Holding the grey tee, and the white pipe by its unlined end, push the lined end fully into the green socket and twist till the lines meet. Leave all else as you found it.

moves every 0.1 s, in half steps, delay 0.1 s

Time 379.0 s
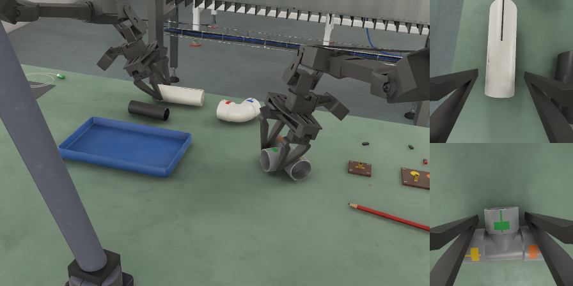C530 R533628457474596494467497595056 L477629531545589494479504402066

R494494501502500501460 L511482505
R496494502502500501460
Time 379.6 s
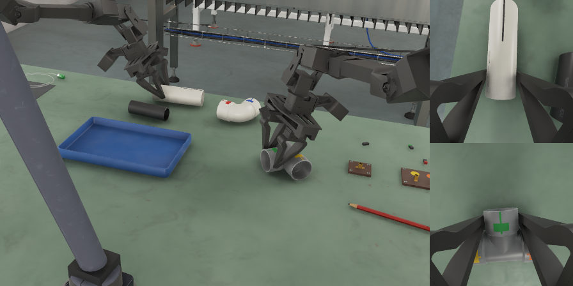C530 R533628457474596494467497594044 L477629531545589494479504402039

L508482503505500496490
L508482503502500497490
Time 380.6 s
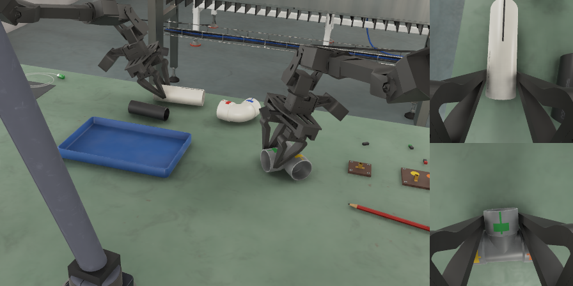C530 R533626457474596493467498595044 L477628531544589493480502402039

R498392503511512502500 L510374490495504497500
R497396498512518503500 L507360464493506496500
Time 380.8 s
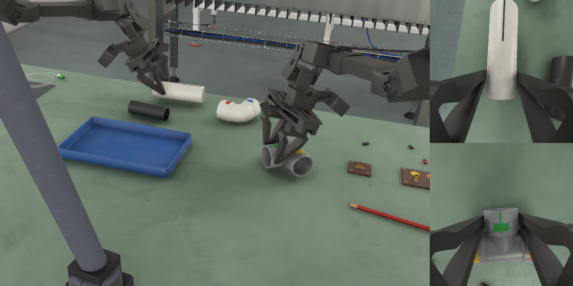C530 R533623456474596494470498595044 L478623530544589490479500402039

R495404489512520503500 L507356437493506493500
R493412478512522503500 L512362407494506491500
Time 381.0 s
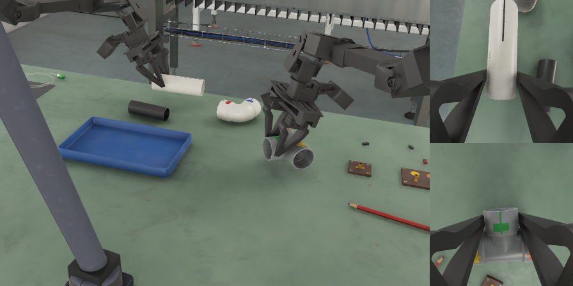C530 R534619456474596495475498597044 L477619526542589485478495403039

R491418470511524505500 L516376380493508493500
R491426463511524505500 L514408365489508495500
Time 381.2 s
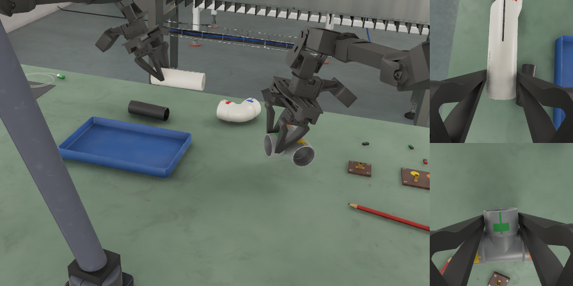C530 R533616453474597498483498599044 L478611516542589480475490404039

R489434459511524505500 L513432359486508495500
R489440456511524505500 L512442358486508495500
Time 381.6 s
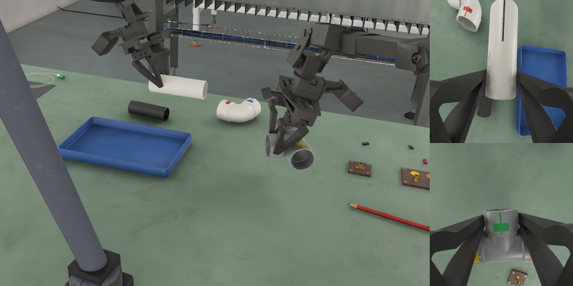C530 R532615446474596501495498600044 L479610496539587470472480406039

R490454454509524504500 L510448360485508497500
R491456453509524504500 L510450360485508497500
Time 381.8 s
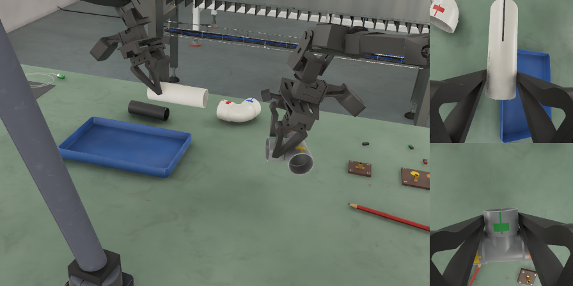C530 R532614441474596503504498600044 L479610483536585462470472409039

R491456453509524504500 L510452360485508497500
R491458453509524504500 L510454360484506499500
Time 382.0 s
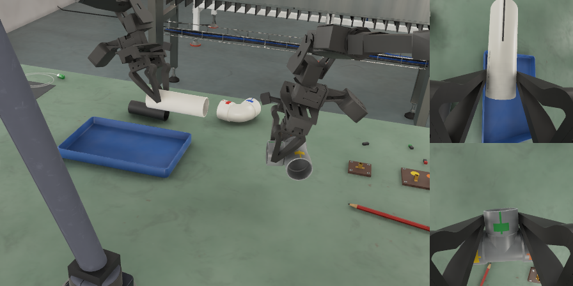C530 R531614438474596504509498600044 L479610475534584458469468410039

R490460454508524506500 L512456361484506499500
R490462454510524507500 L514460362484508499500
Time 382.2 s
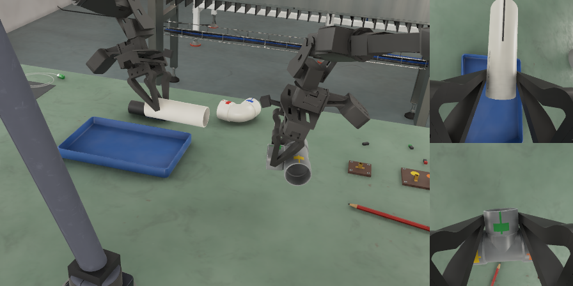C530 R531614435474596506516498599044 L480610464531582453469462413039

R490464454510524507500 L519466365484508499500
R490466454509524504500 L530486380483508500500
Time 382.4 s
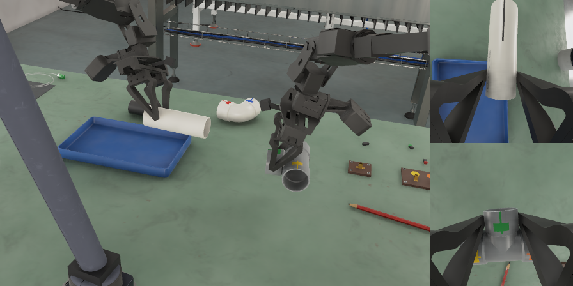C530 R530614431474596508523498597044 L480610454528580448468457416039

R488468458509524504500 L544506399482508502500
R482470466509522504500 L556514424483506503500
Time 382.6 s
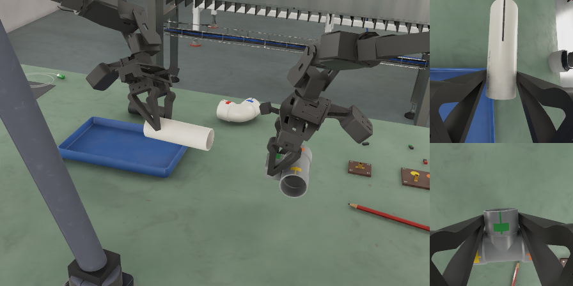C530 R529614427475596510530498595044 L483610445527578444466453419039

R476472479508520506500 L562520448485506504500
R469478499507516504500 L560508465
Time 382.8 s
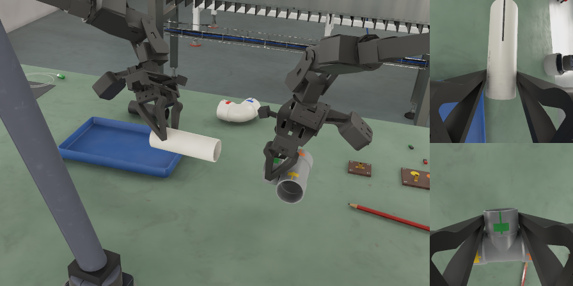C530 R528615425475596511535498593044 L487613441524576440466448421039

R468484512507514504500 L552496477494502498500
R472484517505508503500 L540490484
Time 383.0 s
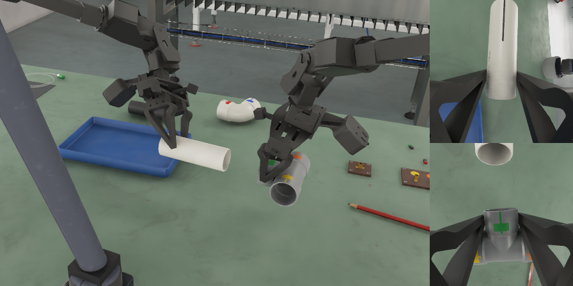C530 R526614425475596513540498592044 L491615438522575438466446423039

R477486516 L529486489
L522486493499500497500
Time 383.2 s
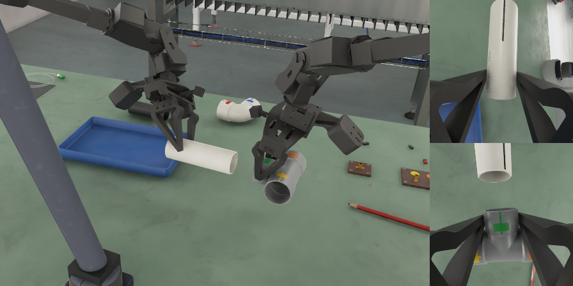C530 R524614426475596513541498591044 L493615437522575438466446423039

hold
hold
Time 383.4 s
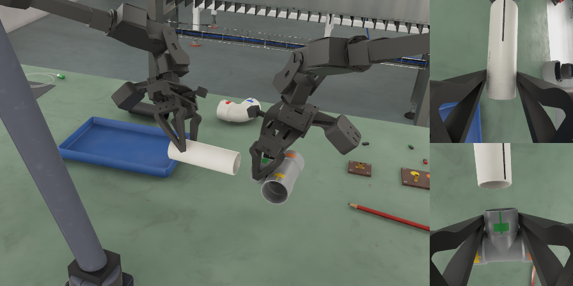C530 R524614426475596513541498591044 L493615437522575438467446423039

hold
hold
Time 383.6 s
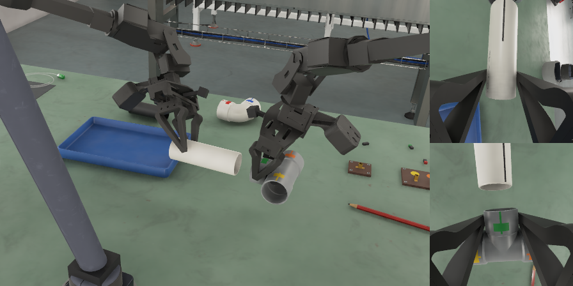C530 R524614426475596513541498591044 L493615437522575438467446423039

L519488496501498496500
L531490497
L538492494502498494500
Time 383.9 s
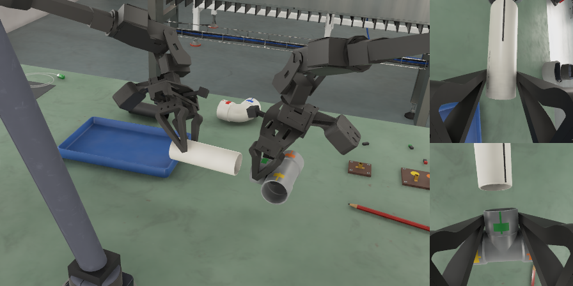C530 R524614426475596513541498591044 L494615437522575438467446423039

L536492493502498494500
L532490492
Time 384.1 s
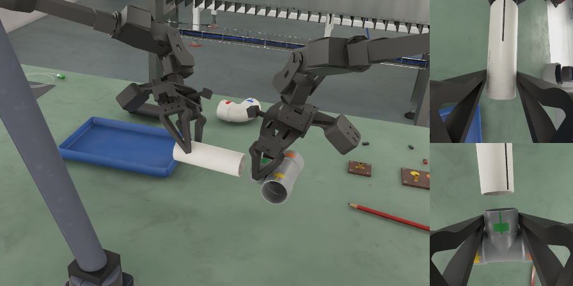C530 R524614426475596513541498591044 L497615437523575438467446422039

L526490494
hold
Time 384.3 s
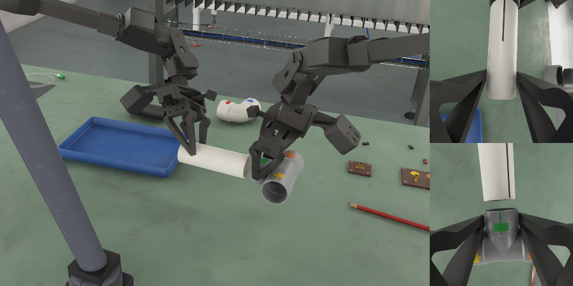C530 R524614426475596513541498591044 L498616436523575438467446422039

hold
hold
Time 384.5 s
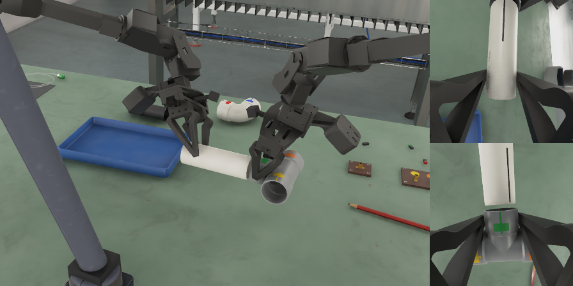C530 R524614426475596513541498591044 L499616436523575438467447422039

hold
L513484499
L514482497
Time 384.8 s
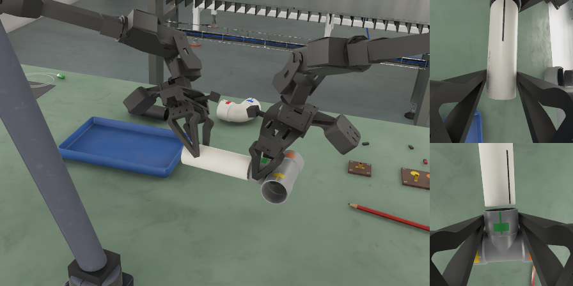C530 R524614426475596513541498591044 L499616436523575438467447422039

L517482497
L518482495
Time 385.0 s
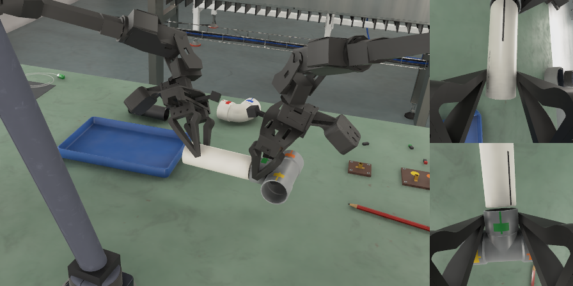C530 R524614426475596513541498591044 L500616436524575439467447422039

L516482494
L516484494
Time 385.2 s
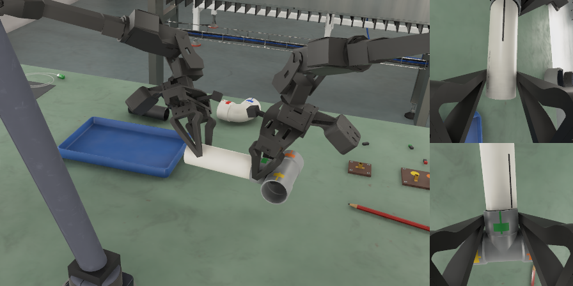C530 R524614426475596513541498591044 L500616435524575438467447422039

L518484495
L518484495
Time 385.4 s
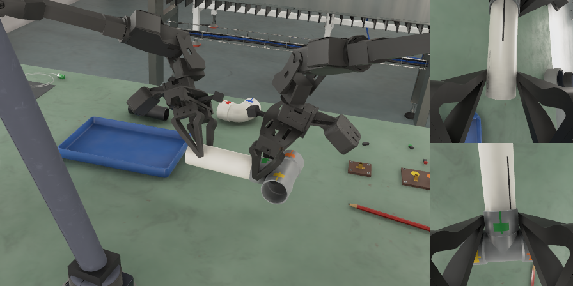C530 R524614426475596513541498591044 L501616435524575438467447422039

hold
hold
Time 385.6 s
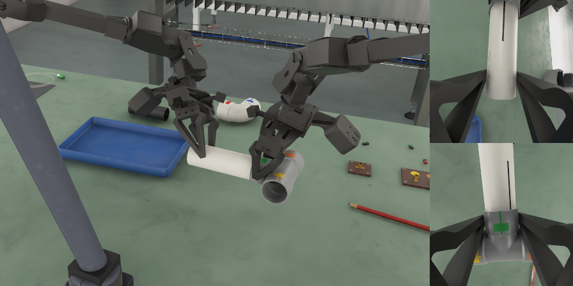C530 R524614426475596513541498591044 L502616435524575438467447422039

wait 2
R486484507 L516482494502500494500
R479482505505498503500 L522478486506500492500
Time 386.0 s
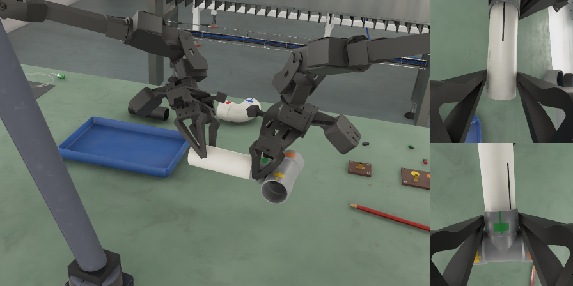C530 R524614426475596513541498591044 L502616435524575439467447422039

R472480505507498504500 L530458477510502485500
R465476505507496507500 L535438470516502480500
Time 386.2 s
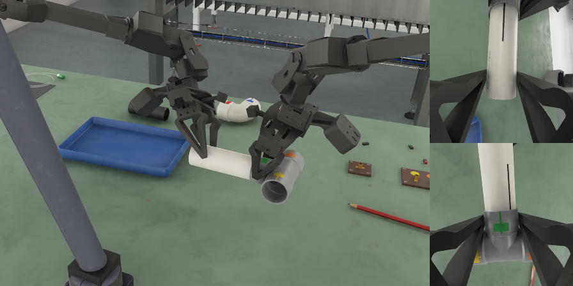C530 R524615426476596513541498591044 L502616435524576440466448421039

R461472505 L535430466522502474500
R461470508509496508500 L534426468529502471500
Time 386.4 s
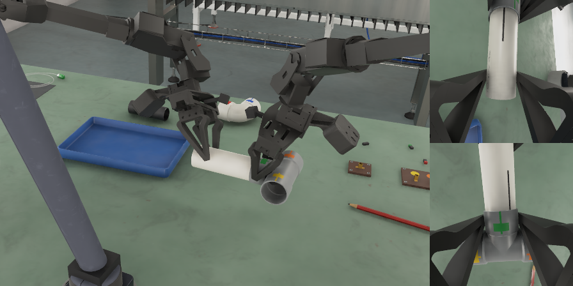C530 R524615426476596513540497591044 L504616434525579443465453419039

L534424468533500469500
L532426466534500468500
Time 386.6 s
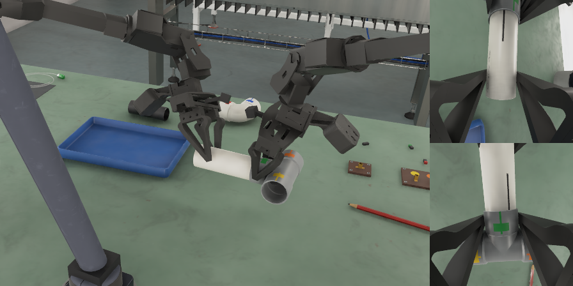C530 R524615426477596514540496592044 L505616434528583452463464414039

L532426464535500466500
R457472502 L531426465534502465500
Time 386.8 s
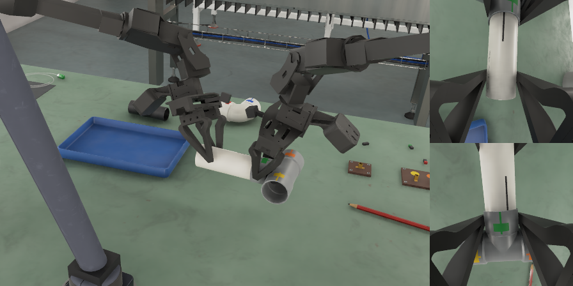C530 R524614426477596514540496592044 L505616434531586459463471412039

R459472504 L530426467535502466500
R462474503 L527426470532502466500
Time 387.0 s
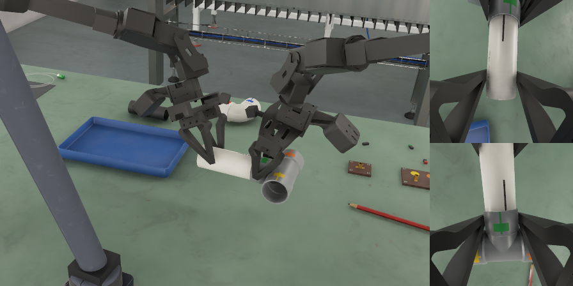C530 R524614426477596514540496591044 L506616434535588466462481410039

L526426472527502470500
R460474502505498511500 L526426472521504473500
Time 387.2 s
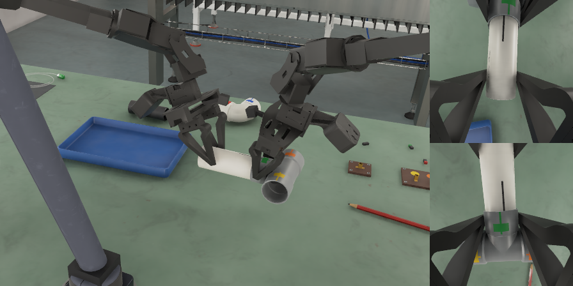C530 R525614426477596514540496592044 L506616434538589475462491408039

R460474502 L525426471512504475500
hold
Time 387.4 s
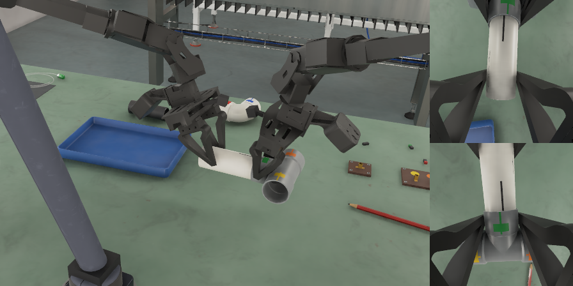C530 R525614426477596514540496592044 L507616434539589478461494408039

hold
R471478504506498509500 L519430479505502482500
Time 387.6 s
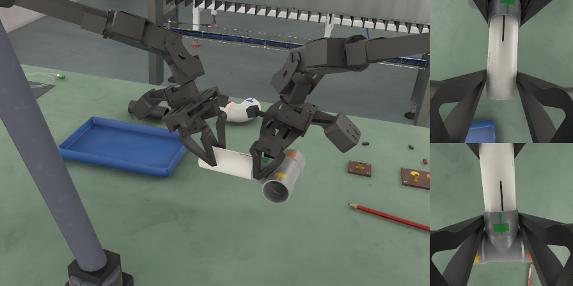C530 R525614426477596514540496592044 L507616434540589478461494408039

R479482505507498504500 L515434486510502482500
R481482507 L515434488516502480500
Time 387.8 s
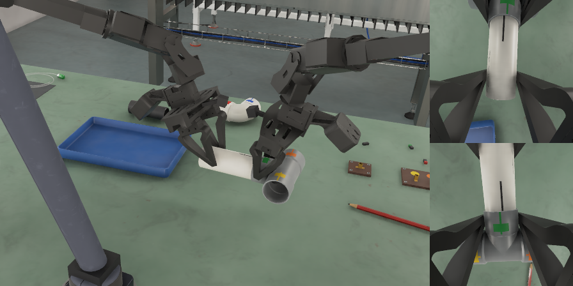C530 R525614426477596514540496592044 L507616434540589479462495408039

R482482505 L515434488521502476500
R481482504504500505500 L515434488524502475500
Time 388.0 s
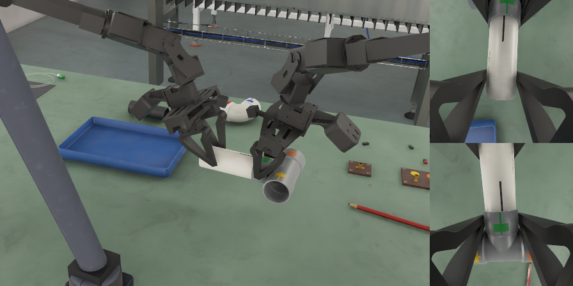C530 R525614427478596514539495592044 L507616434541589483462500408039

L513436487527502475500
R483484503 L512436489
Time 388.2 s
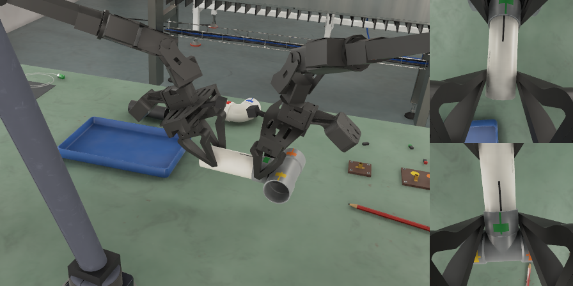C530 R525614427478596515539495592044 L507616434544589489462507408039

R485484504 L510438492
R486486503502502504500 L510440492
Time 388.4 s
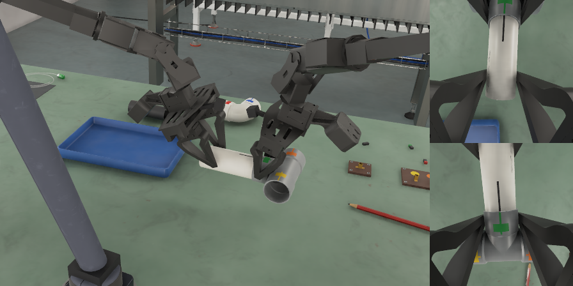C530 R525614427478596515539495592044 L507616434545589492462511408039

hold
hold
hold
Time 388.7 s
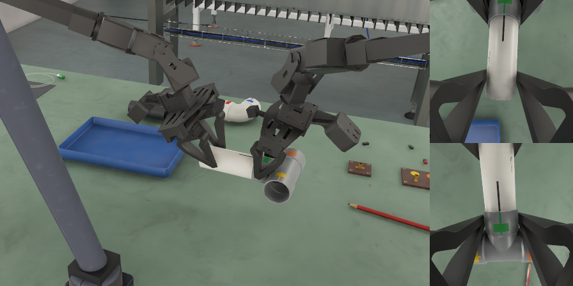C530 R525614427478596515539495592044 L507616434546589493463512408039

hold
R494488506 L507442500503502488500
R501490506502504501500 L506444506503500488500
R506492506 L504446508
R507496504 L503454509504500491500
R504514501500502500500 L504484505502500494500
R503538495498500499500 L504516501502500497500
R504556493 L506538499
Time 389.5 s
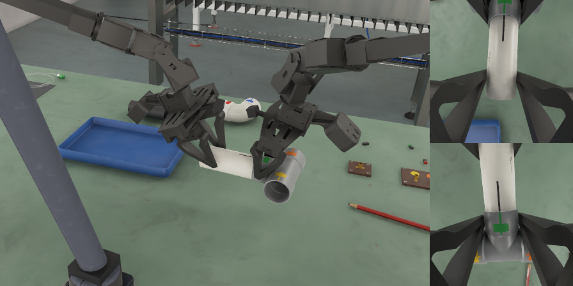C530 R525615427478596515539494592044 L507616434546589493462512408039

R504568493 L507550497499500497500
R503562495 L506546499
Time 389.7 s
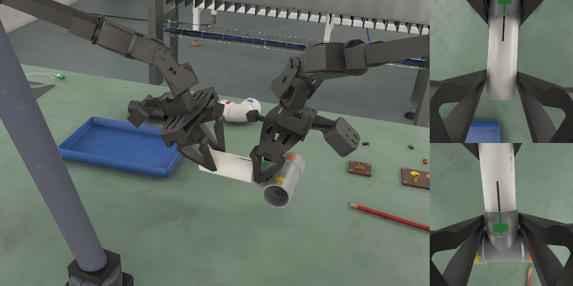C530 R525621426478597515539495592044 L507621434546589493462512408039

R502552497 L504536501
R502540497 L504522501
